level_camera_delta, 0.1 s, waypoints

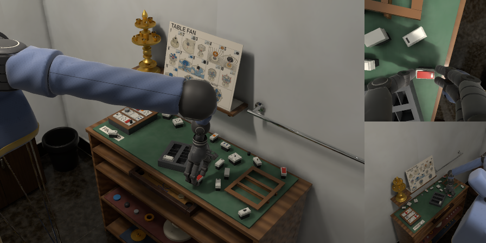R 58 1187 1320, -2 100 -3, -60 -3 -80, 45, tips 0 -34 177, 15 33 178, -15 34 178. Base. Camera 1238, -1 56 83, 100 1 0

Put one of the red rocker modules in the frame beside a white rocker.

R500499500500499500494t500502500i500498500m500494500 B500500500
